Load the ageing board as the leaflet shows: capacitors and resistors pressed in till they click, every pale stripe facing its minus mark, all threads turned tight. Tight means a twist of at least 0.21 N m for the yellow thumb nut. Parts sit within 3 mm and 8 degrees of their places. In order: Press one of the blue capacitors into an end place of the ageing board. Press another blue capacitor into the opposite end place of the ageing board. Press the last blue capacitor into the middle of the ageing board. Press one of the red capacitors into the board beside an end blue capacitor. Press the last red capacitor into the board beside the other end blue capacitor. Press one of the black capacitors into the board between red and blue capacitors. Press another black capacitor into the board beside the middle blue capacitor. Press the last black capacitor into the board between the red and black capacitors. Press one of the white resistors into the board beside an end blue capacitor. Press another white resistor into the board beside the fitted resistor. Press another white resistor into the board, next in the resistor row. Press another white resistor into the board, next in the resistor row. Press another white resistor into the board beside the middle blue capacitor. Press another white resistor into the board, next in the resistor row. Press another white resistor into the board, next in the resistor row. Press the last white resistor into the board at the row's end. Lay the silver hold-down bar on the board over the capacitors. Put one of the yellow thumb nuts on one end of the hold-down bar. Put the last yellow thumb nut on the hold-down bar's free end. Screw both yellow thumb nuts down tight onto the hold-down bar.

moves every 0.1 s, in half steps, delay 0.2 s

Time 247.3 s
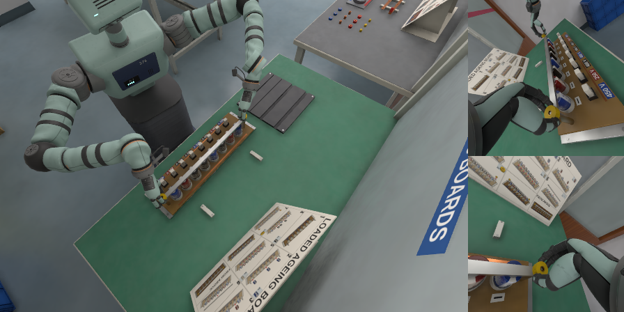C564 R431686304500600501515501401020t515523604i521556606m505557605e350647325 L503686390501600501537499593021t515477604i521443606m505444605e506626483

R497494503497558503500t499513496i498489497m500494498 L499496501499558501500
L497496500500518500500
hold
R496494504500500500500
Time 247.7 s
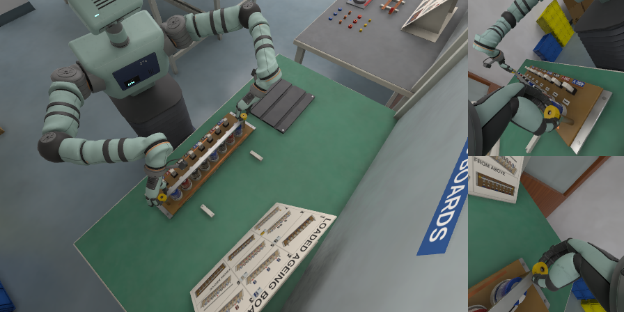C564 R431686304500600500459500409020t515523604i520555605m505556605e365639329 L503686390500600499582500558021t514477604i520443605m505444605e509633473

hold
R497496503
Lt497488497
R497496503
hold
Rt499510497i499492498m500495498 Lt498491497i499507498m500505498
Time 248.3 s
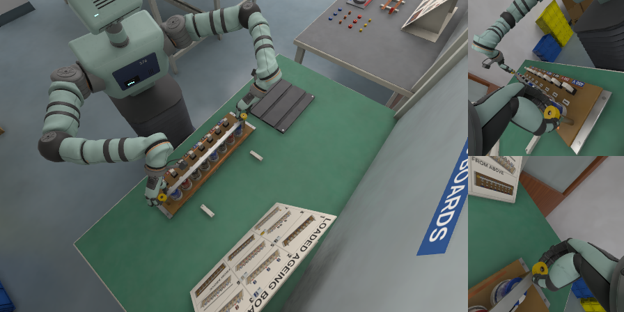C564 R431686304500600500458500409020t514523604i520555605m506556605e366638329 L503686390500600500582500558021t513477604i520444605m505444605e509633473

R497496503500498500500t500503499i500497499m500498499 Lt500497499i500502499m500502499
R496496504500496500500t500499500i500501500m500501500 L499496501500498500500t500501500i500499500m500499500
R496496504500490500500t500499500i499502500m500501500 L499496501500490500500t500501500i500499500m500499500
R497496503500478500500t500498500i499502500m500502500 L499496501500478500500t500502500i500498500m500498500
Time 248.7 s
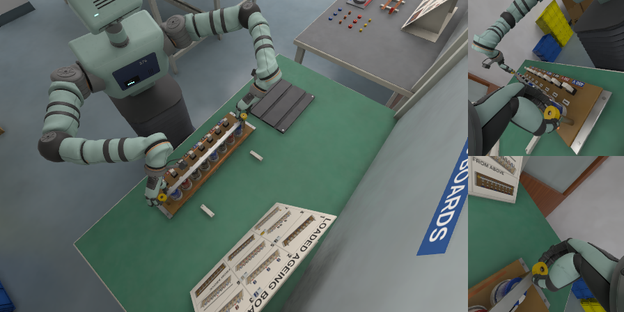C564 R431686304500600500459500409021t515522604i521556606m506556605e366638329 L503686390500600500582500558022t513478604i521443605m505444605e509633472

R497496503500444500500t500498500i499502500m500502500 L499496501500444500500t500502500i500498500m500498500
R496498501501410501500t500496500i500503500m500504500 L499498501500408500500t500504500i499496500m500496500
R496498501500396500500t500497500i500503500m500504500 L497496503500394500500t500503500
R497496500500396497500m500502500 L496494501500396500500i500498500e486462528
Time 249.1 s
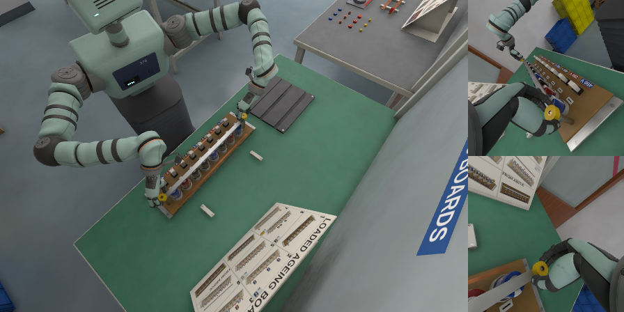C564 R431686305499600500490500401027t515520604i520560606m506559605e360642327 L504686390500600501559500581027t513480604i521440605m505441605e508631477

R497496500501400499500t499499500i500502500 L496496501500400500500
R499498499501402499500 L496496501497402500500
R499498499501400499500t498499500i500500499 L497496500499400499500
R497498500501394499500 L499496499499394499500
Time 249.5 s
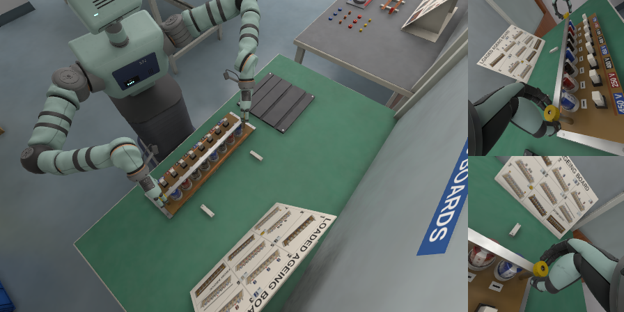C564 R431686305499600500562501422032t514517604i520562606m506562605e344651325 L503686391499600501486499599032t513483604i520438605m505438605e505624485

R497498500501390499500 L499496499499388499500
R500496500501388499500 L499496499501386499500e485460400
R500496500501388499500 L500496500503388497500t499501500
R499498501503388500500 L500496500503388497500
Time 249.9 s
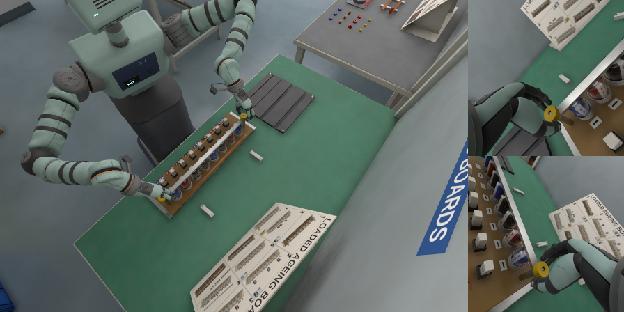C564 R431686304498600499600501491032t513517604i520562605m506562605e339657325 L503686390498600499418499558032t513483604i521438605m505438605e505619476

R500496503503388500500 L499496501503388497500
R501494504501388499500 L497496503503388497500e433450387
R500494506500414500500 L497494503501414499500e424446406
R499494507499458501500 L499492504500458497500
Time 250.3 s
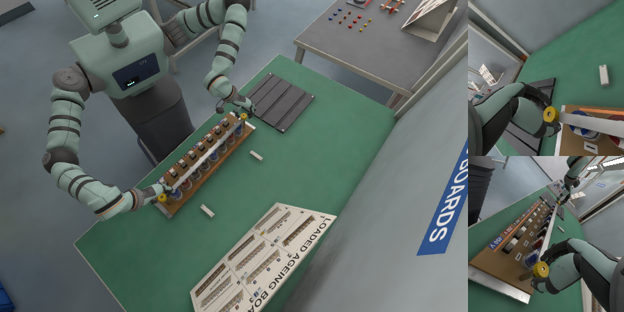C564 R431686304500600500572500569032t513517604i520562605m506562605e355658326 L503687390499600499403498477033t512483604i521438605m505438605e497610454

L499492504501488499500
hold
R499498504499500501500
Rt500504500i500496500m500495500 Lt500496500i499505500m500505500
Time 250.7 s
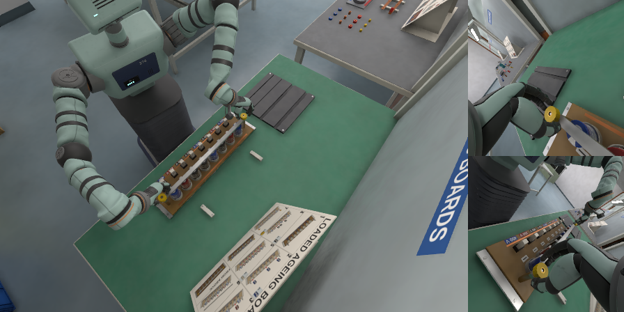C564 R431686304500600500550500587032t513517604i520562605m506562605e367654329 L503686390499600499414499450033t512483604i521438605m505438605e488602443

hold
Rt500504500m500495500 L499498501t500496500i500505500m500505500
Rt500503500i500497500m500495500 Lt500497500i500505500m500505500
Rt500503501i500497501m499500500 Lt500497500i500505500m500505500
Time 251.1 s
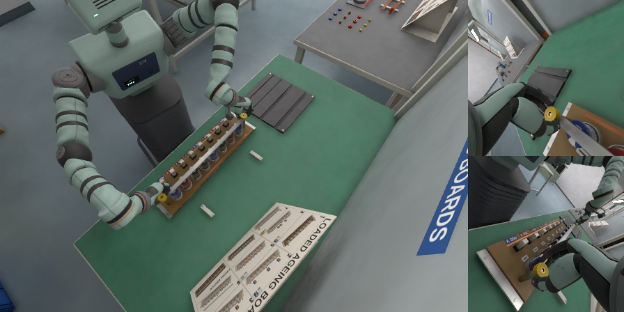C564 R431686304500600500549500587026t513520604i520559605m506558605e368654329 L503686390499600500413499450026t513480604i520442605m505442605e487602442

Rt500498501i500497501 Lt500501500i500501499m500501499
Rt500498500i500496500m500501499 Lt501495499i500503499m500502498
Ri500494500 Lt501488497i499505498m500505497
Rt500505499i500498499m500499500 Lt501485496i499507498m500507497
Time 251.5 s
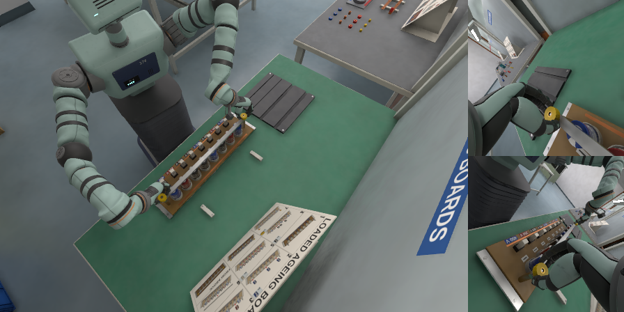C564 R431686304500600500549500587024t513520605i520556606m505558605e368654329 L503686390499600500413499450024t512480604i520444605m505444605e487603442

Rt501511498i499496498m500496499
Rt501516496i498494497m500494498 Li499507498m500507498
Rt500509498i499495499m500496499
R497496503500526500500t501510498i499494499m500496499 L500496503499526499500
R499496501500572500500 L500496503500572500500
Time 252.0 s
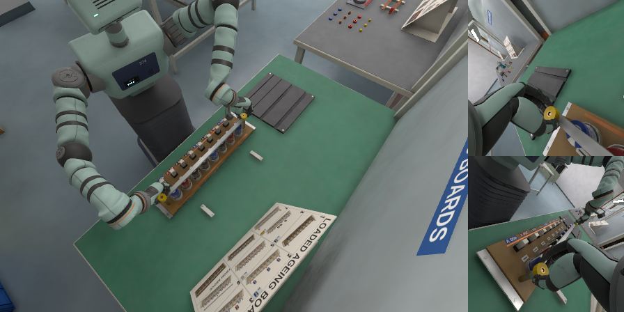C564 R431686304500600500549500587021t513522604i520555605m505557605e368654329 L503686390499600500413499450021t513478604i520445605m505445605e487603442

R497496503500604500500t501511497i499493498m500495498 L499496501500604500500
R497496503499614499500t501512497i499492498m500494498 L499496501499612499500
R499496501499616499500t502513496i498491497m500493497 L500496503497614500500
R499496501500614497500t502514496 L500496503499614501500
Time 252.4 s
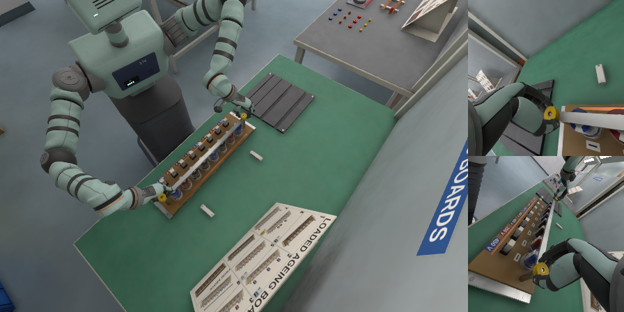C564 R431686304498600500589502546020t512523604i521555606m505557605e353658326 L503686390500600500400500505021t513478604i520445605m505445605e494605453

R499496501500614497500 L500496503499614501500e525546596
R496496501499612499500e493478499 L499496504499614501500
R496496501499606499500 L499496504497608500500
R497496500499598499500 L500496503497596500500
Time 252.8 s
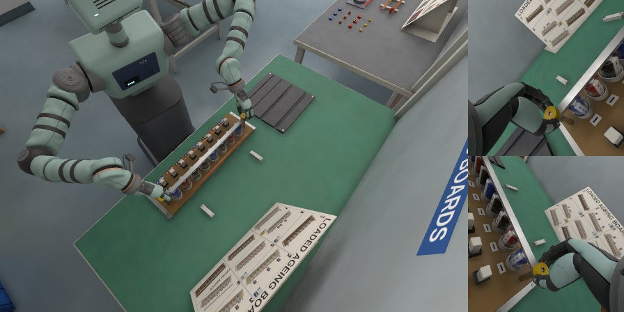C564 R431686305498600500593502462020t512523604i520555605m506557605e338655325 L503686390499600501439499579021t514478604i520445605m505445605e503615476

R496496501499592499500 L499496501497590500500e513538510
R496496501497596500500 L499496501499596501500e518550493
R496496501499604501500 L500496503499604501500
R496496501499610501500 L499496501499610501500
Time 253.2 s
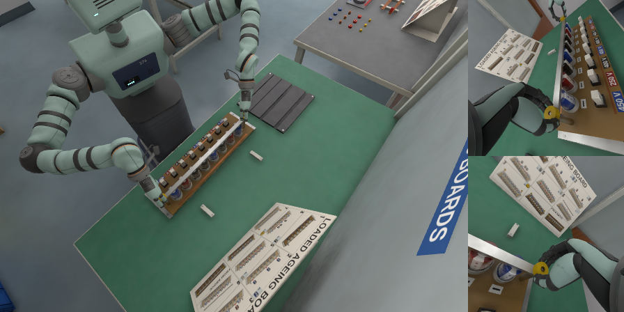C564 R431686305500600501543501410020t513524604i520556605m506558605e344650325 L503686390501600501508499600020t514477604i520444605m505445605e505622484

R496496501499612501500 L499496501499612501500
R496494501497580503500 L499496501499580501500t498489497i498509498
R494494503497534503500 L497496500499536501500
R494494503
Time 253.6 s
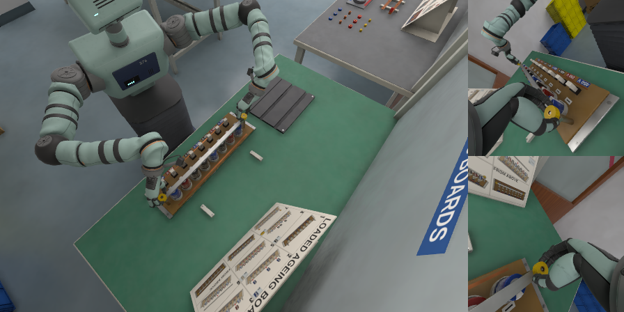C564 R431686304500600501465501406020t514523604i520556605m506557604e362641328 L503686390500600500577500564020t514477604i521443605m505444605e508631476

R494494503500500500500
R497496503
R497496503500500500500
hold
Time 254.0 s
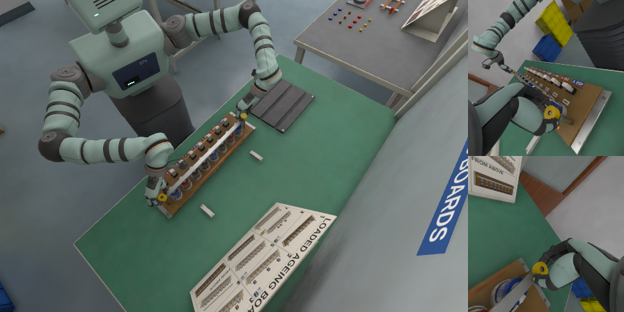C564 R431686304500600500458500409020t514523604i520555605m506557604e366638329 L503686390500600499582500557021t513477604i520444605m505444605e509633473

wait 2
R494496503500498500500t499507498i499495499m500497499 L499496501500498500500t499494499i500504499m500504499
R494496503500494500500t500501500i500499500m500499500 L499496501500496500500t501500500i500501500m500501500
R494496503500488500500t500499500i500501500m500501500 L499496501500490500500t500501500i500499500m500499500
R496496504500478500500t500499500i500502500m500502500 L499496501500478500500t500502500i499498500m500498500
R497498503501442501500t499498500i500502500m500503500 L499498501501442501500t500502500i499498500m500498500
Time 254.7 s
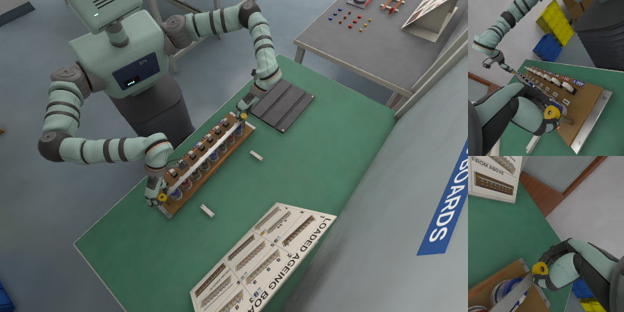C564 R431686304500600500459500409021t514522604i520556606m506557604e365638329 L503686390500600499581500558022t514478604i520443606m505444606e509632473

R499498501501408501500t499497500i500502500m500503500 L499498501501408501500t500503500i500498500m500498500
R496496501501396499500t500497500i500503500m500504500 L497496503500396500500i500497500m500497500
R496496501500396497500i499503499m500501500 L496494501499396499500e486462528
R497496500499400499500i499501500 L494494500499402499500i500498500
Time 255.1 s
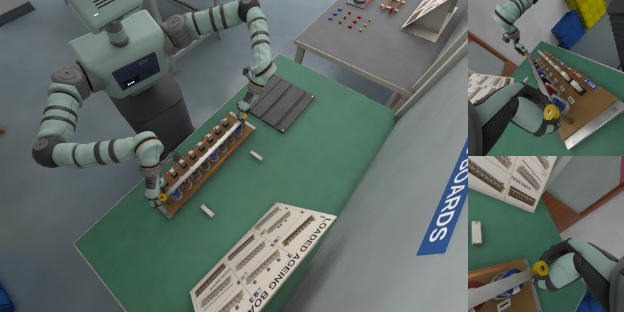C564 R431686305499600500499500400027t514520604i521559606m506560605e356645326 L504687390500600501551500586027t514480604i520440606m505441606e508630480

R499496499499402499500t500499500 L496496499499406501500t499501500m500499499
R499498499501402499500t499499500i500501500 L497498500499402501500t499502500
R500498500501396499500 L499498501500394500500m500499500
R499496499501390499500t499499500m500501500 L499496499500388497500i500501499e495468424
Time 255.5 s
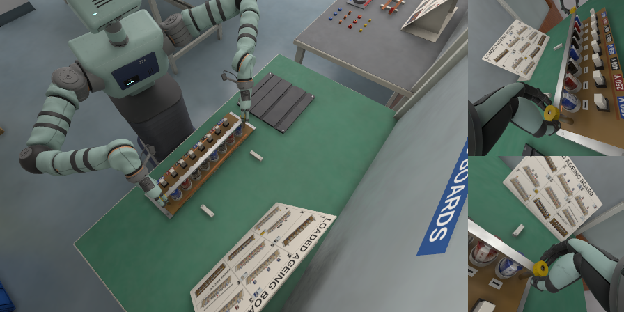C564 R431686305499600500568501427030t514518604i520562606m506561605e341652325 L503686390499600501478499598031t513482604i520437606m505439606e505623485

R497496500501388499500 L499494499500388497500
R499496501501388499500 L499494499501388499500
R501496501501386499500 L500496500501386499500e461452384
R501494501501386499500m500500501 L499496501503386497500
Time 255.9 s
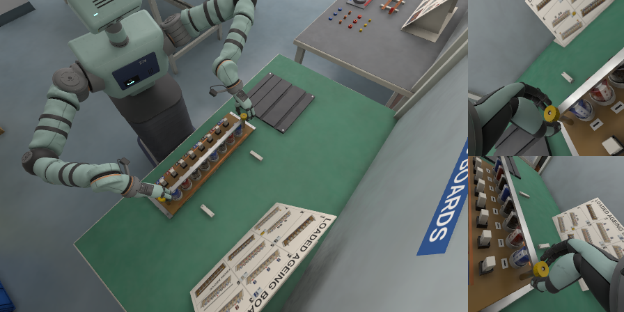C564 R431686304498600500600502499032t514517604i520563605m506562605e341658325 L503686390498600500414499551033t513483604i520438605m505438605e504617471

R500496503501388499500i500499500 L497496503503388497500e437456388
R500496506500410500500t499500500 L497496503503410497500e427454404
R500494506500454500500 L499492501501454499500
L499492501501486499500
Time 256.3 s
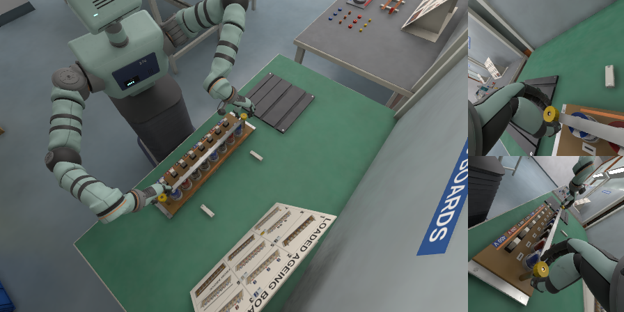C564 R431686304500600500566500575032t513517604i520563605m506562605e361656327 L503687390499600499405499469033t513483604i520438605m505438605e494607448

hold
R499496504499500501500
hold
hold
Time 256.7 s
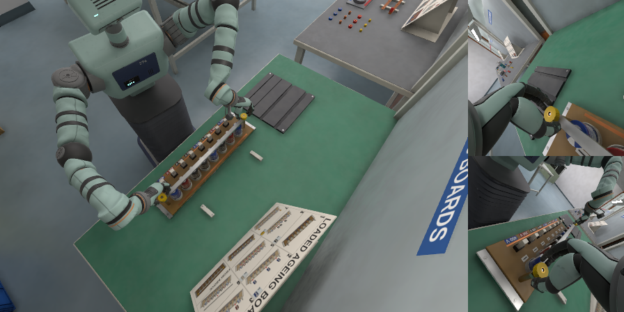C564 R431686304500600500550500587032t513517604i520562605m506562606e368654329 L503686390500600500414500450033t513483604i520438605m505438605e488603442

hold
Rt500502500i500498500m500497500 Lt500499501i500501501m500503500
Rt500505500i500495500m500494500 Lt500496501i500504501m500505500
Li500504500m500505500
Rt500504500i500495500m500494500 L500496503t500494500i500506500m500506500
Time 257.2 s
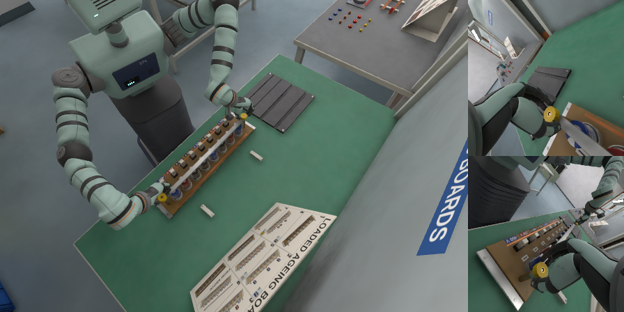C564 R431686304500600500549500587031t513517604i520561605m506561606e368654329 L503686390500600500413500450032t513483604i520438605m505438605e487603442

Rt500504500i500495500m500499499 Lt500494500i500506500m500505500
Rt500499500i500497500 Lt500499500i500505500m500501500
Rt500505499m500496498 Lt500497499i500501499m500502499
Rt501510497i499496498m500493498 Lt500491498i499503499m500504498
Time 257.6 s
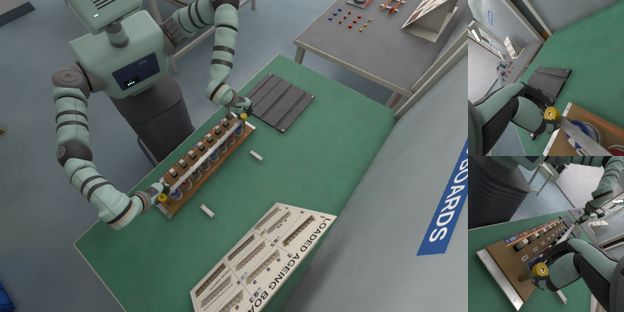C564 R431686304500600500549500587023t513521605i520556606m506557606e368654329 L503686390500600500413500450023t513480605i520444606m505444606e488603442

Rt501511497 Lt501485496i499506498m500507497
Ri499495498m499493498 Lt501482495i499508498m500508497
R497496506500506500500i499495499 L499496501500506500500
R499496504500544500500 L500496503500544500500m500508497
R497496503499588501500 L500496503499588501500
R497496503497610500500t501512497i499495499 L497496503497608500500
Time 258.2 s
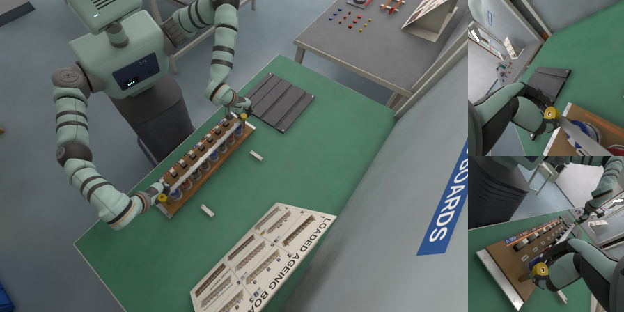C564 R431686304500600500551500586021t513522604i520555605m505556605e367654329 L503686390500600500413500452021t513478605i520445605m505444605e488603442

R497496503499616499500t501513497i499494499m500492498 L499496504497614500500e555544601
R496496501500616497500t502515496i499493498m500492497 L500496503499616501500
R496496501500614497500m500491497e446486500 L500496503499616501500
R497498503500610497500 L499496504497612500500
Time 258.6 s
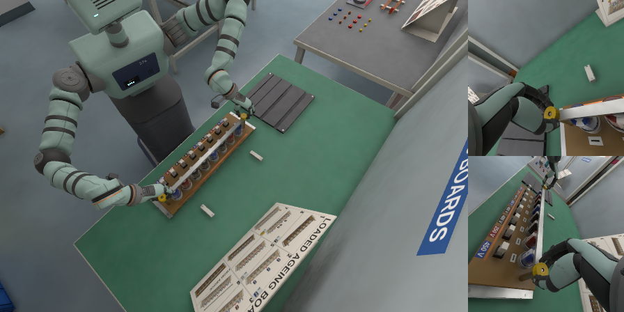C564 R431686304498600499596502527021t512522604i520556605m505556605e346658325 L503686390499600500403499524021t513478605i521445605m505445605e498609461

R497498503499606499500t501513497i499492498 L499496504497606500500
R497496503499600499500 L500496503497600500500e504522541
R496496501499594499500 L500496503497594500500
R496496501499592499500 L499496501497590500500e514542506
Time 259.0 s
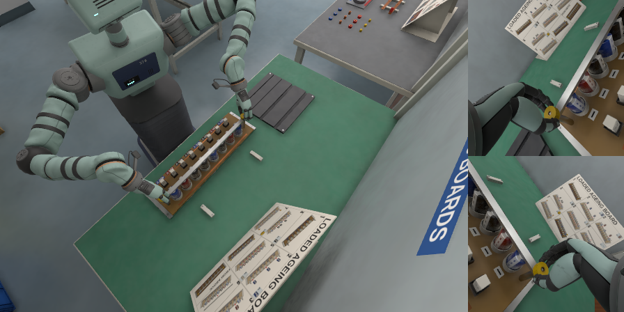C564 R431686304499600500585501447020t512523604i520556605m505557606e338653325 L503686390500600501453499589020t514477605i521445606m505444605e504618481

R497498503499598501500 L501496501499598501500
R497498503500608503500 L500496503499606501500
R497496503499612501500 L499496501499612501500t500486496i498510497
R496496501497606503500 L499496501499606501500
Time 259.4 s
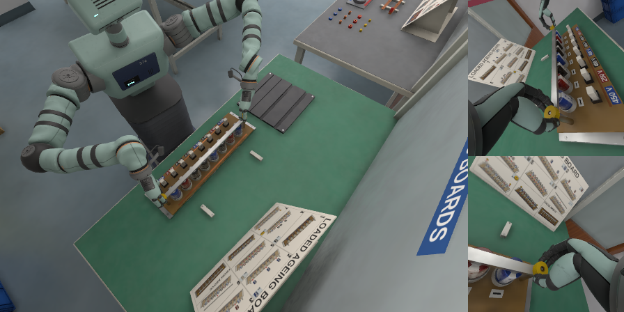C564 R431686304500600501529501404020t513524604i521556606m505557606e349647325 L503686390501600501523499597020t514477605i521444606m505444605e506625484

R496496501497566503500 L497496500499568501500
R496494501499524501500
L497494503500504500500
hold
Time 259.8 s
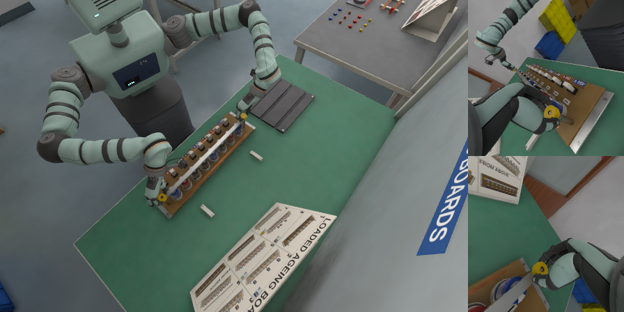C564 R431686304500600500460500408020t514523605i521556605m505556606e365638329 L503686390500600499581500559020t514477605i521444606m505444605e509632473

L499496501
R497496503500500500500
hold
hold
hold
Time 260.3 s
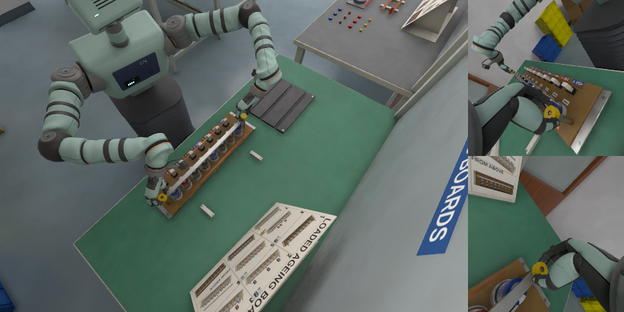C564 R431686304500600500458500409020t514523605i521556605m505556606e366638329 L503686390500600499582500557020t514477605i521444606m505444605e509632472

R497496503500498500500t499512496i498493498m500493498 L499496501500498500500t499488497i498509498m500508498
R496496504499496501500t499505499i499497499m500497499 L499496501500496500500t500495499i499504499m500503499
R496496504499490501500t500499500i500501500m500501500 L499496501500490500500t500501500i500499500m500499500e503514500
R497496503500478500500t500499500 L499496501500478500500t500501500i500499500
R497498503501442499500t500498500i500501500m500502500 L499496501501442501500t500501500i500498500m500498500
R496498501500408500500t500498500i500502500m500502500 L499498501501408501500t500502500i500498500m500498500
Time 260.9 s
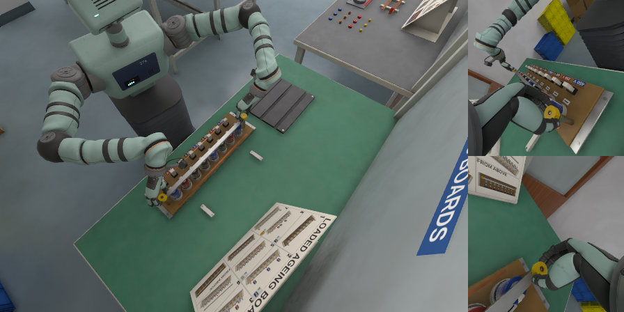C564 R431686304499600500463500407023t514522605i521557606m505557606e365638329 L503686390500600499579500562023t514478605i521443606m505442606e509633473

R496498501500396500500t500495500i500504500m500504500 L497496503500396500500t500505500i500496500m500496500
R499498501500396500500t499496500i500504499m500505499 L496496501499396499500i499496500m500496500
R499496501500398497500m500503499 L497496500499398499500m500498500
R497496500501400499500 L497496500499402501500i499499500e493472490
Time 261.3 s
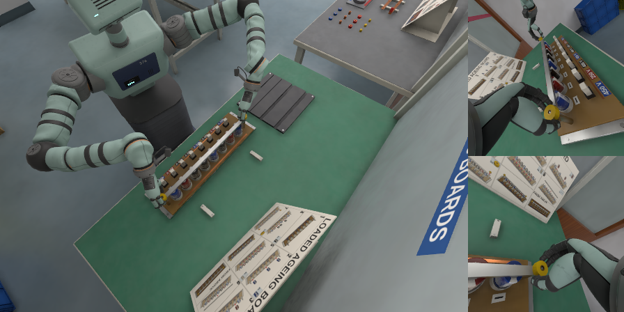C564 R431686305499600500528501404029t514518605i521561606m505560606e351647325 L503687391500600501523499597030t513481605i521439606m505439606e507629483

R497498497501400499500i499500500 L496496499499400501500t499501500
R499498499501394499500 L497496500499394499500
R499498499501390499500 L499496499500388497500
R499496499501388499500 L499496499500386497500
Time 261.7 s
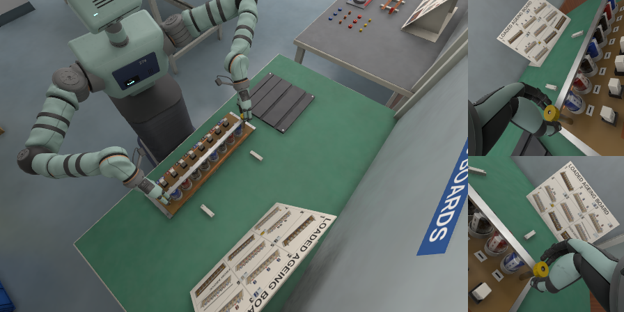C564 R431686305498600500587502451033t513517605i520563605m505563605e339654325 L503686391498600501450499587033t513483605i520437606m505438606e505623483

R500496500501388499500 L499496499501388499500e476456391
R500496503501388499500 L500496500501388499500
R500496503501392499500 L499494501503390497500
R500496503501400499500 L497496503503400497500e444456398
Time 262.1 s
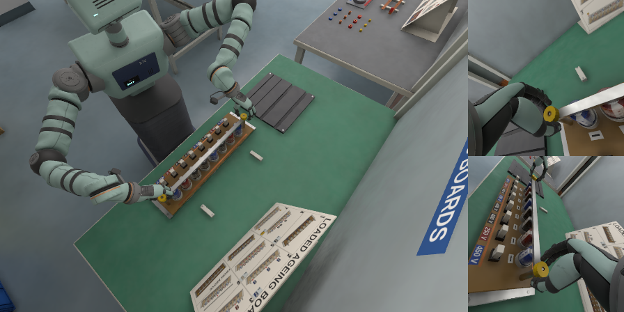C564 R431686304499600499594501533033t513517605i520562605m505563605e344658325 L503687390498600499402498519034t513484605i520437606m505438606e503617465

R500496506500414500500 L497496503504414499500e420438402
R500496506499450501500 L499492501501448499500e435452435
Le470480473
hold
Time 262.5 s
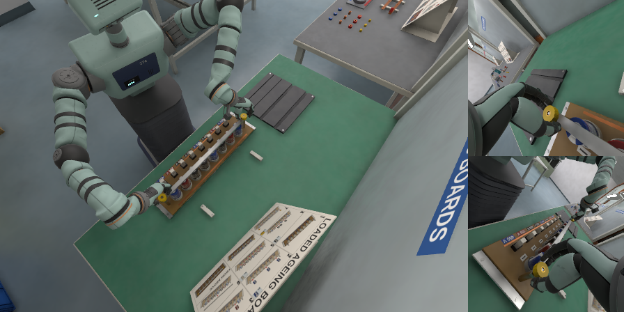C564 R431686304501600500552499585033t513517605i520562605m505563605e364655328 L503687390499600500412499453034t512484605i520437606m505438606e491605445

R497496506499500501500
hold
hold
hold
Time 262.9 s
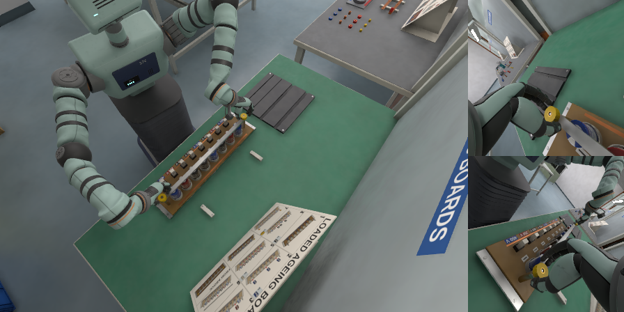C564 R431686304500600500549500587033t513517605i520562605m505563605e367654329 L503686390500600500413500450034t512484605i520437606m505438606e487602442

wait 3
Rt499504500i500498500m500497500 Lt500496500i500505500m500505500
Rt499505500i500496500m500495500 Lt500494500i500507500m500506500
Rt500505500 L497496503i500507500m500506500
Rt500505500i500496500m500495500 Lt500495499i500507499m500506499
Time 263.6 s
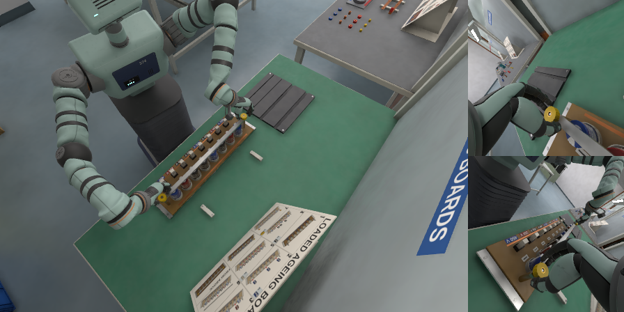C564 R431686304500600500550500587032t513517605i520562605m505562605e367654329 L503686390500600500413500450032t513483605i520438606m505439606e487602442

Rt500500499i500496500m500495500 Lt500499499i500503499m500502499
Rm501500500 Lt500493498i499505498m500504498
Ri500496501m500501500 Lt501487497i499507498m500506497
R497496503t500506499i501500500m500498499 L499496501t501484496i499508498m499508497
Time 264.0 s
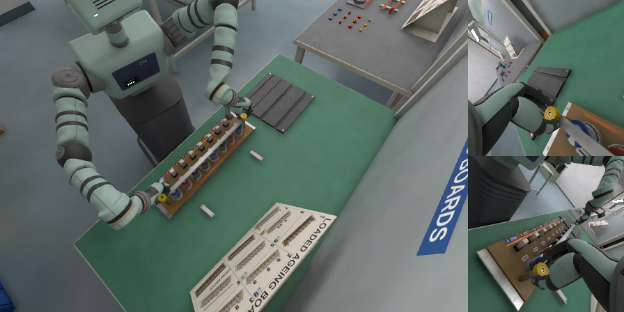C564 R431686304500600500550500587024t513521605i520557605m505557605e367654329 L503686390500600500413500450023t513480605i520444606m506443606e487602442

Rt501512498i500498499m499494498 Li499508498
Rt501512498i499497498
R499496504500510500500i499496499 L499496501500510500500
R499496504500554500500 L499496501500552500500
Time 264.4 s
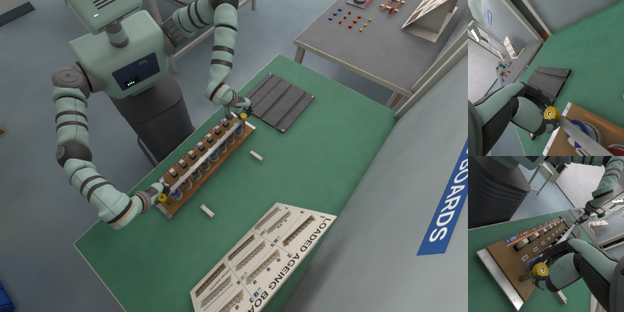C564 R431686304500600500550500587022t513522604i520557605m505557605e367654329 L503686390500600500413500450021t513478604i520445605m505444605e487602442

R497496503500596500500 L499496504500594500500
R497496503500610500500t501511497i499496499m500494498 L497496503499612499500
R499496501499614499500t501512497i499495499m500493498 L499496501497614500500
R499496501499616499500t501513496i499494498m500492497 L500496503499614501500
